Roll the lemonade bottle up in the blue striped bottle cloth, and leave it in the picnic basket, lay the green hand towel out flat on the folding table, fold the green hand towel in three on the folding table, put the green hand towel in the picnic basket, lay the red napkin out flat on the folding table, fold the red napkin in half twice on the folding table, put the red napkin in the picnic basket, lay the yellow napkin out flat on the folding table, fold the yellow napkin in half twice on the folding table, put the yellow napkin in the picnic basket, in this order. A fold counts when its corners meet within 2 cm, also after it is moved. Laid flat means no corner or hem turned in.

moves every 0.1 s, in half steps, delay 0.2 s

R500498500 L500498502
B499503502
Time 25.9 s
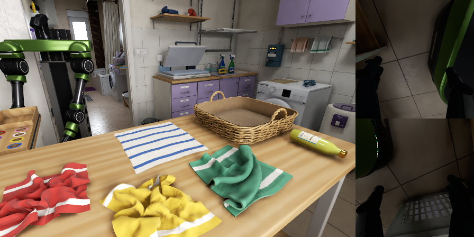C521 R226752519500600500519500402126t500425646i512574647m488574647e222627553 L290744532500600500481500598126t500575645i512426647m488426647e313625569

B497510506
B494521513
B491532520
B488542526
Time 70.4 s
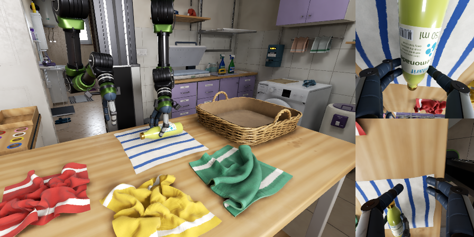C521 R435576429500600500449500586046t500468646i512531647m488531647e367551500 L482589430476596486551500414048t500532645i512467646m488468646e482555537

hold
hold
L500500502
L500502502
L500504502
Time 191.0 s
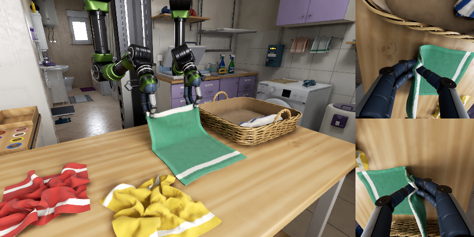C521 R476568423505600492452509587000t500492644i512507647m488509646e407535501 L520568455506600493559491420000t500511645i512495646m488497647e506536556

R461554549502500502500 L464552551502500502500
R463552549502500502500 L463552549504500501500
R465548546502500502500 L465550546
R469546544502498502500 L469548544502500502500
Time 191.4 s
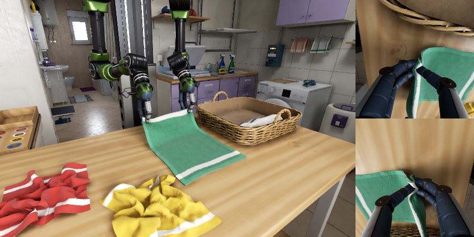C521 R470577431504600494451507587000t500492644i512507647m488509646e399534508 L514577463505600494559493420000t500511645i512495646m488497647e507535565

R470544541502498502500 L470544541503500504500
R472542539t500528483 L472542539
R474540537502500502500 L474540537
R475538535 L475538535502500502500
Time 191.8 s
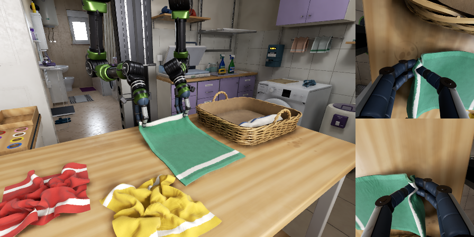C521 R465584437503600495450506586000t500492644i512507647m488509646e392532514 L509584470503600496559495420000t500511644i512495646m488497647e508534571

R477536532502500502500 L477536532
R478532528 L478532528
R480530526 L482530525
R484526523 L484524523
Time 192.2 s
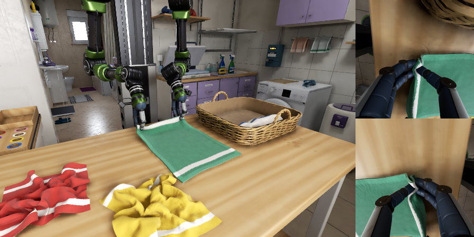C521 R461590443502600496450505587000t500492644i512507647m488509646e388530517 L505591475503600497559496419000t500510644i512495646m488497647e510533575

R485520521502500500500 L485520521
R487516518 L489516518
R488514514 L490514516
R492510512 L492510512
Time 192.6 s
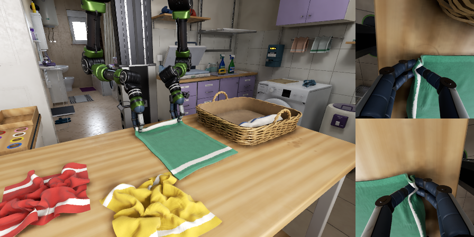C521 R459594446502600497450504586000t500492644i512507647m488509646e385529520 L503595478503600497559496420000t500510644i512495646m488497647e512532577

R495506507
hold
hold
hold
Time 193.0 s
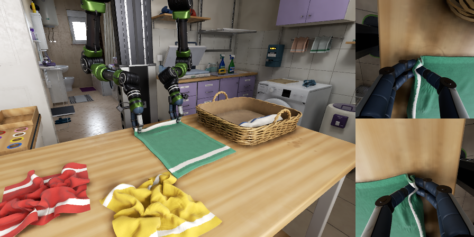C521 R457596448502600497450504587000t500492644i512507647m488509646e383528521 L502596480503600497559496419000t500510644i512495647m488497647e513532578

hold
hold
R500502500 L500500500
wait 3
R498500502m500477488 L498500502m500523487
R497500505t500517490i500486492m500486493 L497502505t500482490i500513492m500513492
R495500507t500494499i500508499m500507499 L495502507t500504499i500490499m500489499
R495500509t500474501i500523500m500523500 L495500509t500523501i500474500m500471500
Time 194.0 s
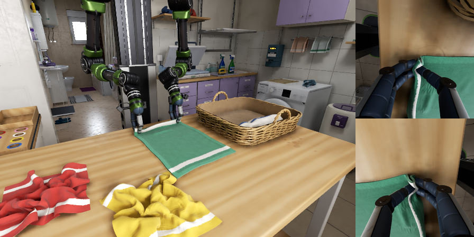C521 R457596448502600497450504587000t500492644i512507647m488509646e383528521 L501596480503600497559496419000t500510644i512495646m488497647e513532578

R495500509t500470501i500526500m500526500 L495500509t500527502i500474501
R495500509t500475501i500524500m500525500 L495500507t500524501i500475500m500474500
R495500509t500489500i500512500m500518499 L493500507t500510500i500487500m500488500
R495500509t500498500m500513499 L493500507i500495500m500495500
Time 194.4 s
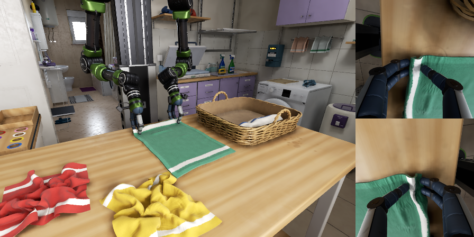C521 R457596449502600497450504587034t500473645i512524647m488525646e382528521 L501596481503600497559496419033t500527645i512477647m488476647e514532579

R495500509i500501500m500503500 L493500509i500499500
R495500509t500504500i500497500m500496501 L495500509t500499500
R495500509t500510498i500492499m500488500 L495500509
R495500509t500517497i500486498m500484499 L495500507
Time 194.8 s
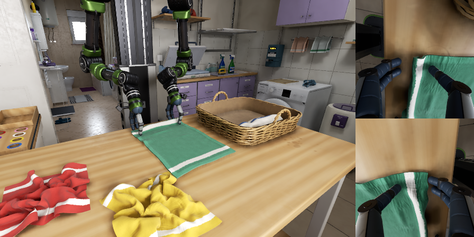C521 R456597450502600497450504587058t500463645i512535647m488542645e381527522 L500597482503600497559496419055t500537645i512465647m488464647e515531579

R495500509i500488498m500486499 L495500507
R495500509t500508499 L495500507
R495500507i500496500m500495500 L495500509
R495500507t500500502i500498501 L493500509
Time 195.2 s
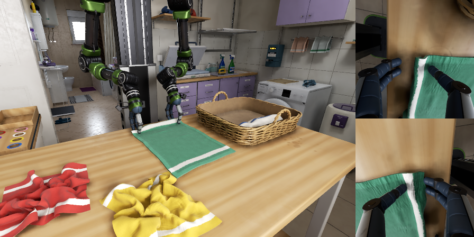C521 R455597451502600497450504587031t500478643i512524645m488528645e380527522 L499597483503600497559496419055t500536645i512465647m488464647e515531580

R495500507t500498502m500500501 L493500509
R495500509m500500501 L495500507
L497500505
hold
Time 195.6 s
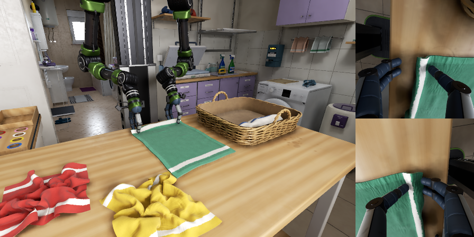C521 R455597452502600497450504587026t500479644i512521645m488523645e379526523 L498597484503600497559496419055t500536645i512465647m488465647e516531580

hold
hold
R500486502t500498501i500502501m500501501 L500486500t500497500i500502500m500502500
R500470502t500495501i500506501m500504501 L500470500t500487498i500510499m500510499
R500458500t500491501i500510501m500507501 L498458500t500495500i500504500m500504500
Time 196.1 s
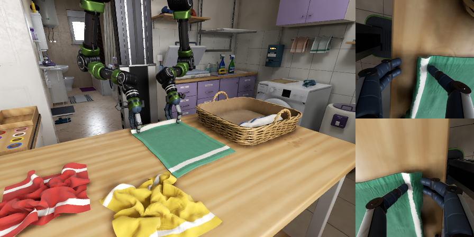C521 R454597453502600497450504587027t500478645i512520646m488524646e378526523 L498597485503600497559496419055t500536645i512465647m488465647e517531581

R500454500t500491500i500510500m500507500 L498454502t500485497i500512498m500512498
R500452500i500507500 L498452502t500505501i500497500m500498500
R500454500 L500454502
R500466502 L500466500i500494501m500494501
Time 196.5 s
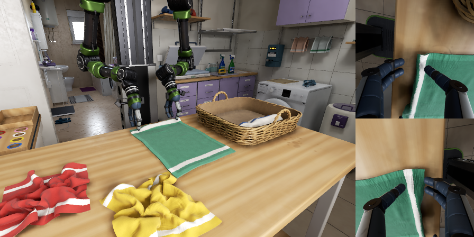C521 R454592453502600497450504587041t500470646i512529647m488529647e377525523 L498592485502600497559496419039t500527645i512471646m488471646e517531581

hold
hold
hold
hold
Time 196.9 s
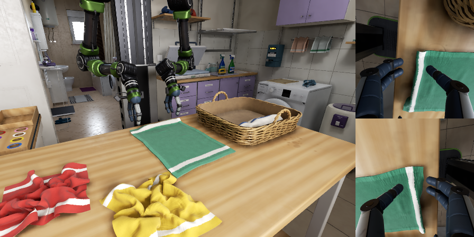C521 R454586453502600497450504587047t500467645i512532647m488532647e377525524 L498586485503600497559496419047t500533645i512468646m488469646e517531581

R525490465498498500500 L527492465
R550482433 L552484433
R571478405498496500500 L573478403
R578478396 L582478393
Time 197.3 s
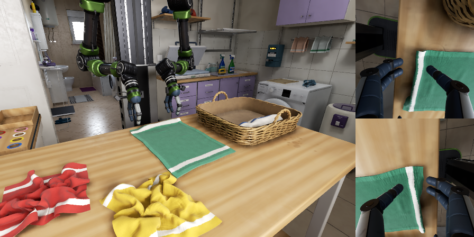C521 R455585453502600497450504586047t500467645i512532647m488532647e378526523 L498585484503600497559496419048t500533645i512468646m488468647e516531581

R580480394500496500500 L584480393
R578482396 L582482395498500498500
R574484398498496498500 L579484400
R573486403 L575488404
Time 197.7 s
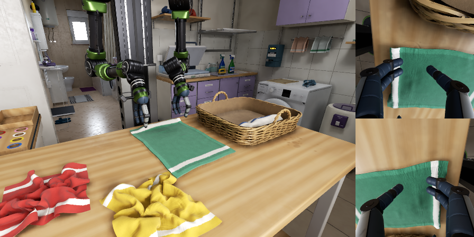C521 R466582437502600496448504586047t500467645i512532647m488532647e393533513 L510582468502600497559497419048t500533645i512468646m488468647e508534569

R571490405498496498500 L574490407
R570494407 L570494409498500498500
R568498410 L568496412
R568500412498498500500 L567500414
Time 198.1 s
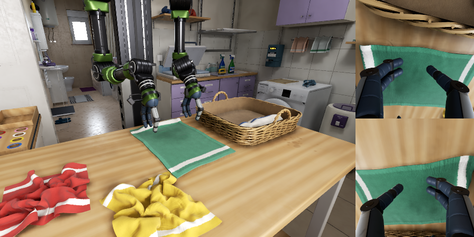C521 R478580421502600496447505585047t500467645i512532647m488532647e408536500 L522580452502600497559496419048t500533645i512468646m488468647e506536554

R567502414 L567504416
R565506416 L566508418
R564510419 L564510420
R564514420 L560514423
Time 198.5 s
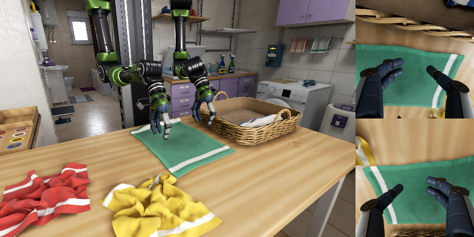C521 R489581407502600496446505584047t500467645i512532647m488532647e420535487 L533581438503600496559496419048t500533645i512468646m488468647e508535539

R562516423 L560518423
R560520423 L559520425
R559524425 L557524430
R555524430 L552524437
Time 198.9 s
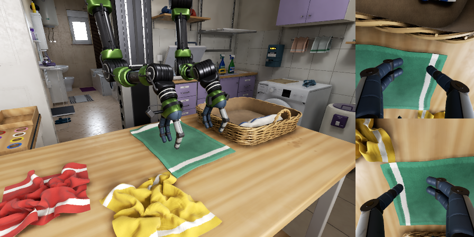C521 R500583394502600496445505584047t500467645i512532647m488532647e431531475 L543583425503600496559496419048t500533645i512468646m488468647e512532526

R539518451 L537518455
R522508474
R507502493 L507502493
hold
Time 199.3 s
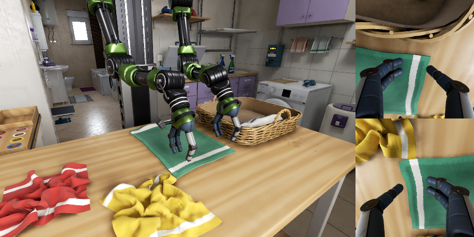C521 R509587382502600496445505584047t500467645i512532647m488532647e440525464 L552587415503600496559496419048t500533645i512468646m488468647e516527514

hold
hold
R495510497 L500508498
R491518493 L499518494
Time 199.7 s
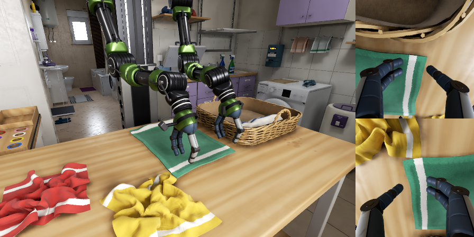C521 R510587381502600495446505584047t500467645i512532647m488532647e441524463 L553587413503600496559495419048t500533645i512468646m488468647e517526513

R485526492 L498526490
R482526491 L496528490
R482528491 L496528490
R485526492 L496526490
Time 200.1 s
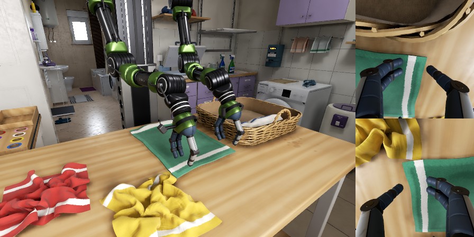C521 R509590380502600495446505584047t500467645i512532647m488532647e441524462 L553590413503600496559495419048t500533645i512468646m488468647e517526512

R489520494 L497520494
hold
hold
hold
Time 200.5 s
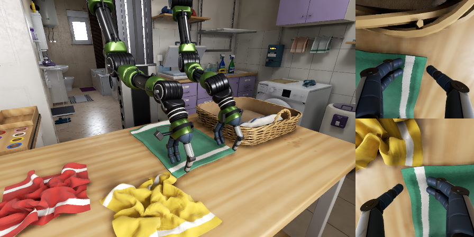C521 R506594378502600495445505584047t500467645i512532647m488532647e440524461 L552594411503600496559495419048t500533645i512468646m488468647e518525510

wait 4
R499496504
hold
hold
hold
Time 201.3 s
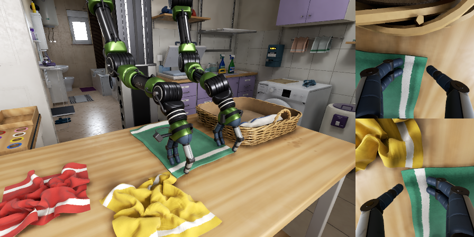C521 R506595378502600495446505584047t500467645i512532647m488532647e440524461 L552595411503600496559495419048t500533645i512468646m488468647e518524510

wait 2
R500502500 L500500502
R500504500 L500504502
R500506500 L500506502
R498506502 L500508502
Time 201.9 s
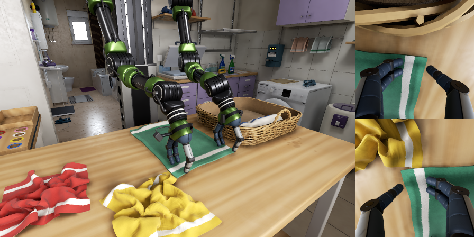C521 R506595378502600495446505584047t500467645i512532647m488532647e440524461 L552595411503600496559495419048t500533645i512468646m488468647e518524510

R498506502 L498508502
R498508502 L498508502
R498508502 L498508502
R498498502m500501500 L500498502
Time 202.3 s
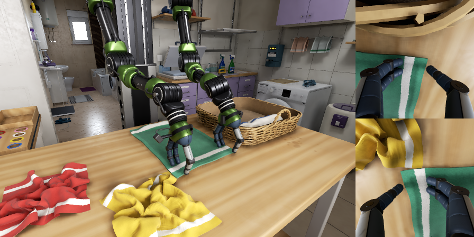C521 R506596378502600495446505584047t500467645i512532647m488532647e441523461 L552596411503600496559495419048t500533645i512468646m488468646e518524509

hold
hold
hold
hold
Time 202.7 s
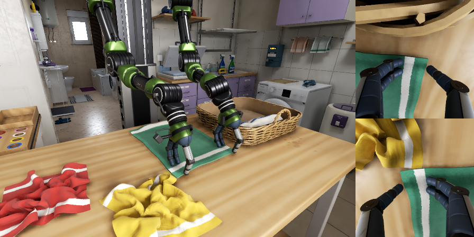C521 R506596378502600495446505584047t500467645i512531646m488531647e441523461 L552596411503600496559495419048t500533645i512468646m488468646e518524509

Rm500501500
hold
R500500502m500502500 L498500502
Ri500501500 L498502502
R500502502i500501501 Li500499501
R500504502
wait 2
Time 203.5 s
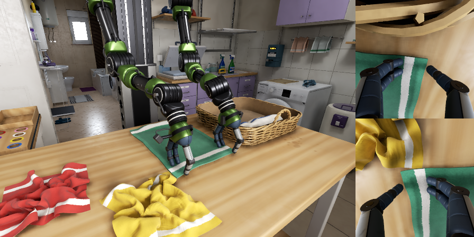C521 R506596378502600495446505584048t500467645i512532646m488532646e441523461 L552596411503600496559495419048t500533645i512468646m488468646e518524509

R498502502i500501500 Lm500499501
hold
Rm500500501
hold
Li500498500m500499500
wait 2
R502502500 L502502500
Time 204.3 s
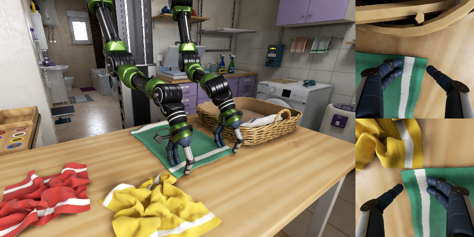C521 R506596378502600495445505584048t500467645i512532647m488532647e441523461 L552596411503600496559495419048t500533645i512468647m488468647e518524509

R506502497 L506502497
R507502495 L507502495
R509502492 L509502492
R511502490 L511502492
R511502490 L511502490
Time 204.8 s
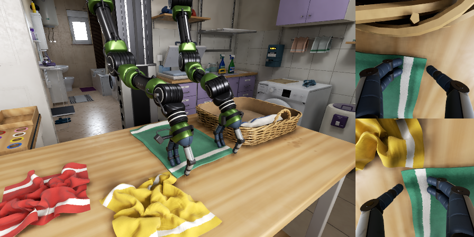C521 R507596378502600496445505584049t500467645i512533647m488533647e442523460 L553596410503600496559495419049t500533645i512466647m488467647e518524508

R511500492i500499500m500499499 L511500490i500501500m500501500
R511500492m500498499 L511500490
R511500492 L511500492i500502500m500502500
R509500492 L511500492
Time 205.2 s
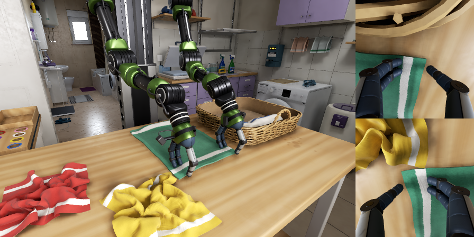C521 R508596376502600496445505584049t500467645i512533647m488533647e443521458 L554596408503600496559495419050t500533645i512466647m488466647e519522506

R509500492i500498500 L511502494i500502500
R509500490 L511500492i500502500m500502500
R511500490 L511500492i500502500
R509500490 L511500492i500502500m500502499
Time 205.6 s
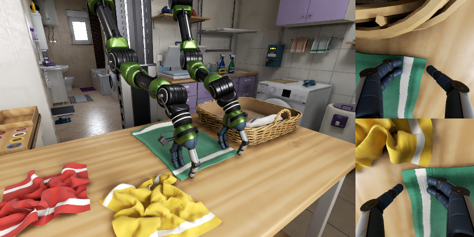C521 R510596375502600496446505584048t500467645i512533647m488532646e445520456 L556596407503600496559495420049t500533645i512467647m488467647e520521504

R507500495m500499501 L507500495500500498500
hold
L502500500m500501500
hold
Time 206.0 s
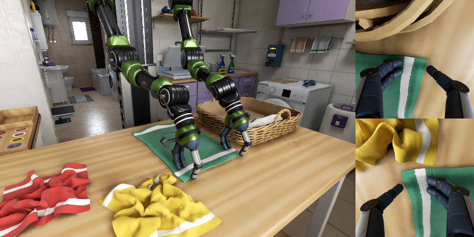C521 R511596373502600496445505584048t500467645i512532647m488532646e447518454 L558596406503600496559495420048t500533645i512468647m488469646e521520502

hold
R500492502 L500490502
R500482502 L500480502
R498472502m500499500 L500472502m500500501
R498468502 L498468500
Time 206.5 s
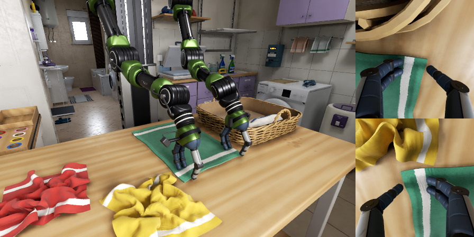C521 R512596373502600496445505584047t500467645i512532647m488532647e447518454 L558596405503600496559495420047t500533645i512468647m488469646e521519502

R498474502i500501500m500501500 L496476503i500499500m500499500
hold
hold
L500498502
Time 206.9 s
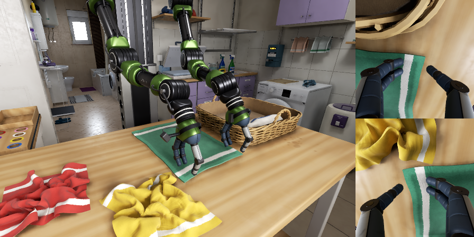C521 R512592373502600495446505584047t500467645i512532647m488532647e446519456 L558592405503600496559495420047t500533645i512469647m488468647e521520503

hold
hold
hold
hold
